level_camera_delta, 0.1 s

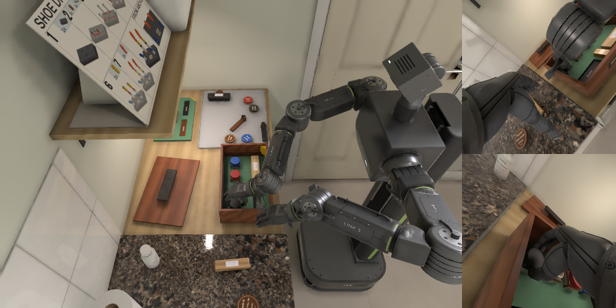R -15 1030 589, -10 99 3, -97 -10 22, 38, tips 9 13 104, 21 64 106, 6 65 106, -9 36 47, -18 35 43. L 113 898 446, 0 100 0, 97 0 -26, 81, tips 13 10 103, 18 -89 104, 3 -90 105, -11 -90 102, -24 -88 86. Base. Camera 1088, -2 78 63, 100 3 0

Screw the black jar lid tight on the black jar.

R500487500500477500509t502496500i500506499m500505499r500499503l500499502 L500500500500500500500 B500500500
